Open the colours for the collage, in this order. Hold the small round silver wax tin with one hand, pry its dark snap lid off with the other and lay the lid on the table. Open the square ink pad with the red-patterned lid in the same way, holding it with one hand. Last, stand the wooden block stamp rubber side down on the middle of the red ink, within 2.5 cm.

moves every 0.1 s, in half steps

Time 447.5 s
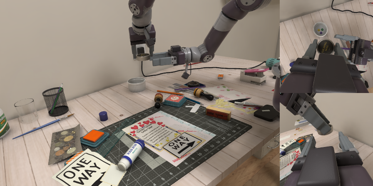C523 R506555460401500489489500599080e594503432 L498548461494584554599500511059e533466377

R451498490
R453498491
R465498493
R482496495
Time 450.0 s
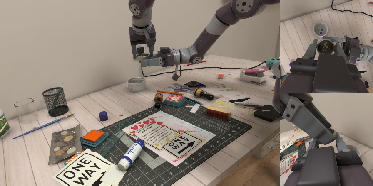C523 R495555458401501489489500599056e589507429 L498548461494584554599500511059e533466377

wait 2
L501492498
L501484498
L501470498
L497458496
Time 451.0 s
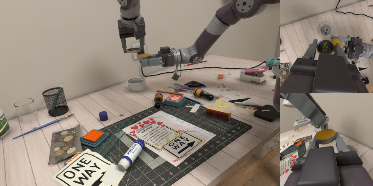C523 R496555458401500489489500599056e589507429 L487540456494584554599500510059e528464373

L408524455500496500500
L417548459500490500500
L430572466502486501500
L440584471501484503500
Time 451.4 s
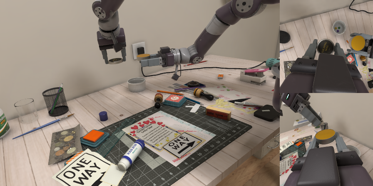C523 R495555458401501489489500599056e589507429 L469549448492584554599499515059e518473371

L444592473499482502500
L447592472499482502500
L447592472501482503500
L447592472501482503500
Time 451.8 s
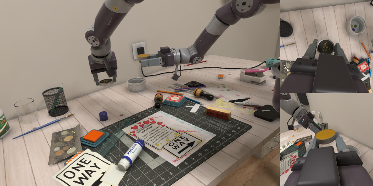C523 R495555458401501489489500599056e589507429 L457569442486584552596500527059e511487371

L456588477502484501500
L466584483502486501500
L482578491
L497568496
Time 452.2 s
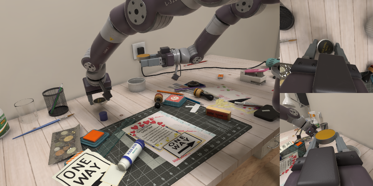C523 R495555458401501489489500599056e589507429 L449587438482584551594499535059e507504370

L503544499
L504520500
hold
L505506498500500500517
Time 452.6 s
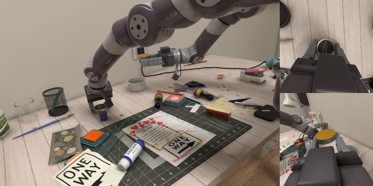C523 R496555458401500489489500599056e589507429 L449592438480583551593500536059e507510370

L505506498498500499500
hold
hold
R503498499 L509502500
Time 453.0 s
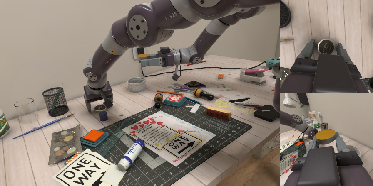C523 R495555458401500489489500599056e589507429 L448592438480584551593500536076e507510370

L509488500
L511466501
L513434505
L521414507
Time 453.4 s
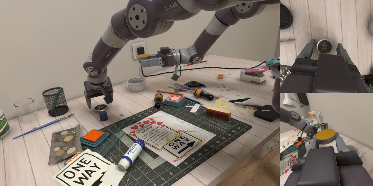C523 R495555458401500489489500599056e589507429 L450586439480584551593500536076e508503370

R505496498 L534404513
L547404518
L554406521
L557406525
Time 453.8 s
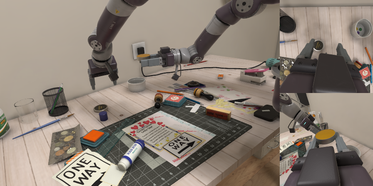C523 R496555458401500489489500599056e590507429 L458567442480584551593500536076e513484371

L557406525
L557406525
L559410526
L563416526
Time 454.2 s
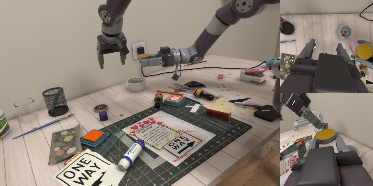C523 R496555458401500489489500599056e590507429 L469548448480584551593500536076e522469371

R501498498 L579440534500512500500
L593466542500524500500
L603486544498530499500
L600496543499530497500
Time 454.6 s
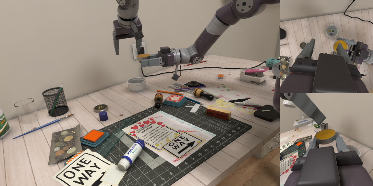C523 R495555458401500489489500599056e589507429 L486540456486584553597501524076e530462373

L582500533501524498500
L556500522500518500500
L528498510
L510498503
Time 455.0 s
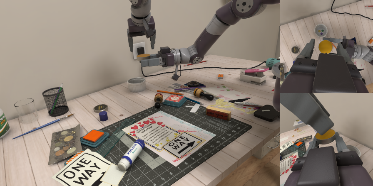C523 R496555458401500489489500599056e589507429 L498541461494584554599501511076e534462376

hold
hold
L505526498503500499500
L510550498
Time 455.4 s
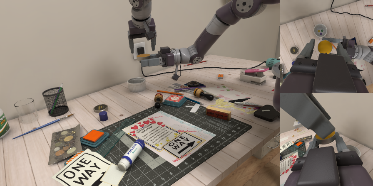C523 R496555458401500489489500599056e589507429 L499544461494584554599500511076e534463376

L507544499
L503518499
hold
L502498496
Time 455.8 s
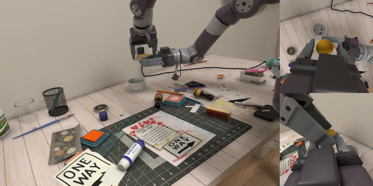C523 R495555458401500489489500599056e589507429 L499549461494584555599500511076e533466377

hold
L503498499500500500492
hold
hold
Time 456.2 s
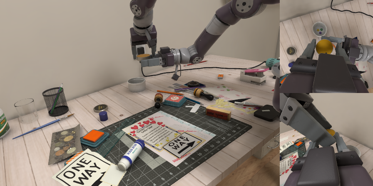C523 R495555458401500489489500599056e589507429 L499549461494584554599500511068e534466377

L501498498500500500460
L501498498500500500460
L505498498501500498490
L505498498501500498490
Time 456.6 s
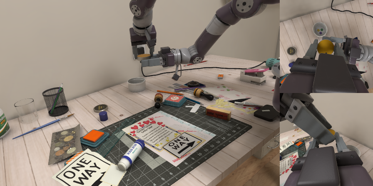C523 R496555458401500489489500599056e590507429 L499549461494583555599500511056e533466377

R499496497498500499526 L505498498500500500490
hold
hold
hold
R504498500 L499496497
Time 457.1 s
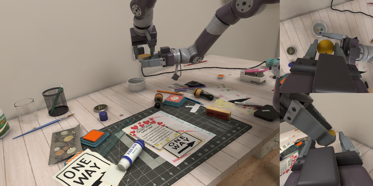C523 R496555458401500489489501599082e589507429 L499549461494584555599500511056e534466377

R518498500 L496488491
R535498502 L487480482
R544498502 L467480458
R543498500503498499500 L451494438
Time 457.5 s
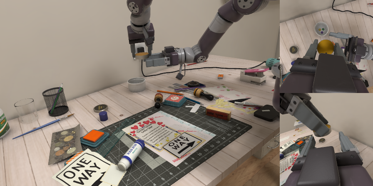C523 R501555459401500490490501599082e592504430 L496546457494583555599500511056e532464374

R534506491507490490500 L446522434501498498500
R530516482512480481500 L456552446498494499500
R529520479515474476500 L482578475498488499500
R529520479514474473500 L509592505499484502500
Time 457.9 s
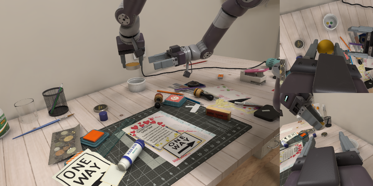C523 R508558456403512479478495597082e595500432 L487556447493584554599499515056e527468371

R531520480514474473500 L525598522501482503500
R532520478516474474500e503494506 L529598526501482503500e507564544
R532520478516474472500 L527596523500484500500
R530520477516474472500e498476508 L521590520502488501500
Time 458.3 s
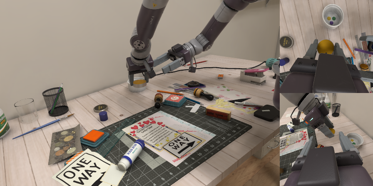C523 R514562452412532464460491591082e596496433 L492576452486584552596499527056e528480379

R532522478516472472500 L512582515502494501500
R532520478516472474500 L505570512
R532518478516474474500 L503544506
R533518479515474472500 L504520502
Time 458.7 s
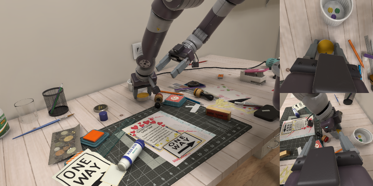C523 R520567448428551454442490581082e595491434 L493591455485584552596499529056e528494382

R535518480516474472500 L503504499
R532520481516474474500 L504504497500500500522
R530520482516474474500
R529522483515474472503
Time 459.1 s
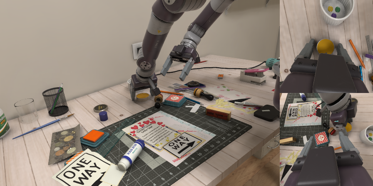C523 R526571444448568449427494568082e593489432 L493592455485584552596499529078e528495382

R529526483513476475500
R527536482513480480500
R516540486508488488500
R506540489 L501496498
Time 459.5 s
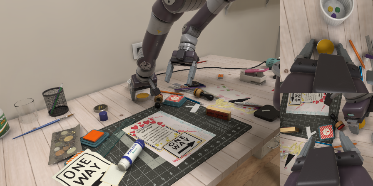C523 R531578441465578449418500557085e590491431 L493592455485584552596499529078e529495382

R501524494 L503482495
R502508496500500500503 L505462491
R501498498 L508440480
L510424467
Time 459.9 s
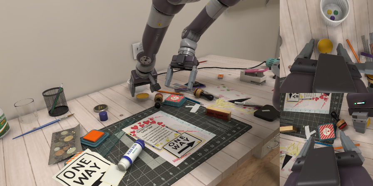C523 R531581440465578449417501556088e590494431 L494585453484584553596500529078e529488380

L514418451
L517424446
L511452461
L505482482
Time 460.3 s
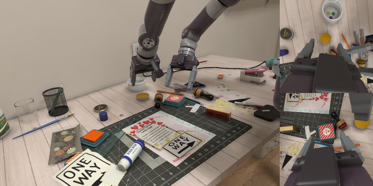C523 R531581440465578449417500556088e590494431 L496571444484583553596500529078e533474372

hold
hold
L503498499
hold
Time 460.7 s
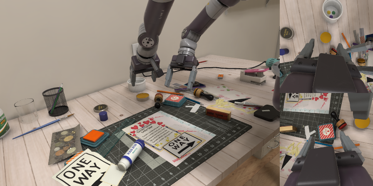C523 R531582440465579449417500556088e590494431 L496571444485584552596499529078e533474372

L504496497
L504496497
L503496499
hold
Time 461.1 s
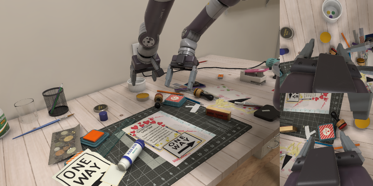C523 R531581440465579449417500556088e590494431 L497571444484584552596499529078e533473372

hold
hold
R496518487 L508498493500506500500
R490536477503500499500 L516498486497516501500
R488544476 L523498478495524502500
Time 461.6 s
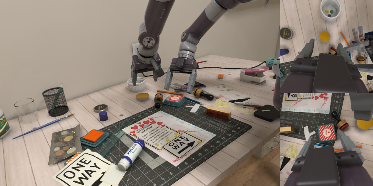C523 R530585438466579449417501556088e588496430 L498571443487584552597500524078e533473371

R491540482 L529498474493532501500
R497530489 L534500473493534501500
R500514496 L534498473493534501500
R501504498 L534498470490536502500
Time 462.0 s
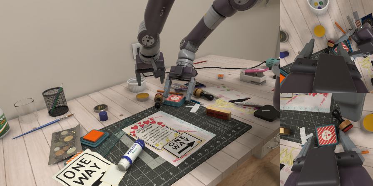C523 R528592436466579449417500556088e587501429 L504570438498587550600502501078e534472368

R501500498499502502460 L534498470490536502500
R501498498500500500460 L533498472493536501500
R503498499500500500460 L534500470493536501500
R503498499500500500490 L534500470491536500500
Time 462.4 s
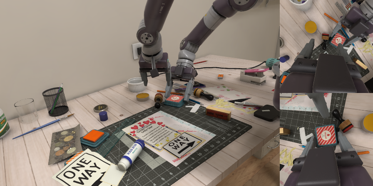C523 R528592436466579449418500557074e587502429 L511571432509589544597503475078e534470366

R503498499500500500490 L534498470491534500503
R501498498500500500490 L534498470491534500500
R501496498 L533498472492534503500
R502488496 L525498477495526502500
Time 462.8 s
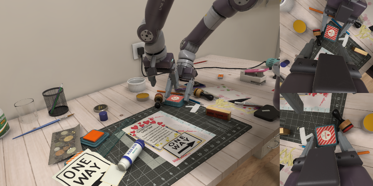C523 R528592436465579449418500557074e587502429 L517571426518592535588501452078e535468366

R505478494 L517498484496518500503
R505458491 L509498491
R503440490e501476498 Le495496509
R496446495500498500500 L501498498500500500500
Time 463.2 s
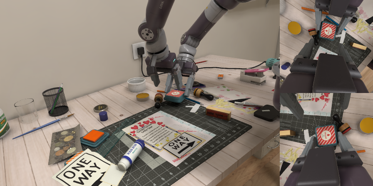C523 R529585434465579449418500557074e588495427 L520571424521593531584500445081e535467366

R490464502500496500500 L501498498
R491482504
hold
hold
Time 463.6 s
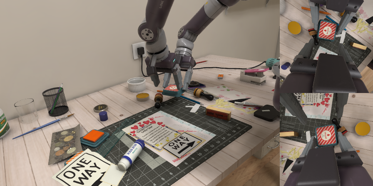C523 R527580435466579449417501555074e588494427 L519571424521593531584500445081e535467366

hold
L511510513500502500500
L518524527500504500500
L519532528
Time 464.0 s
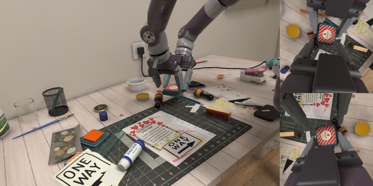C523 R527580435466579449417500555074e588494427 L522574428521593531583500444081e535469369

L516532522
L510524512
L505514503
hold
